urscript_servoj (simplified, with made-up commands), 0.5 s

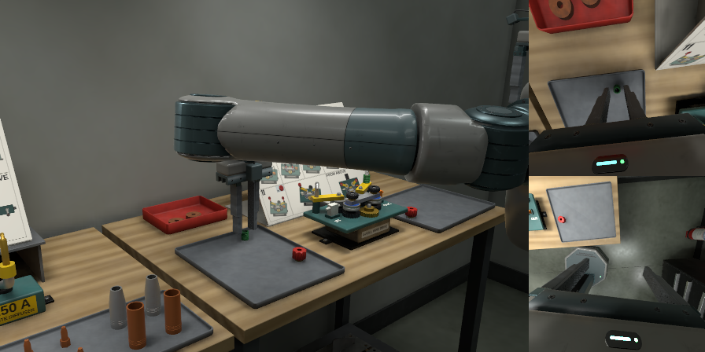R joints 124 63 -88 118 -60 110 -119, 433 -349 321, 0 0 -100, 0 -100 0, 128. L joints 96 60 -102 102 -89 83 -127, 586 403 39, 0 0 -100, 22 -98 0, 33. Torso joints 629. Base. Camera -433 881 499, 85 -44 -29, -46 -89 1
right: servoj([2.1614, 1.1021, -1.5329, 2.0665, -1.0446, 1.9219, -2.0768])
right: rq_move(0)
left: servoj([1.6722, 1.0559, -1.7794, 1.7742, -1.5470, 1.4405, -2.2121])
left: rq_move(189)
set_torso([0.629])
set_base([0.000, 0.000, 0.0000])

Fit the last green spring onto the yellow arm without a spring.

left: servoj([1.6371, 1.0472, -1.7857, 1.7636, -1.5675, 1.4105, -2.2111])
left: rq_move(255)
set_base([0.000, 0.000, 0.0002])
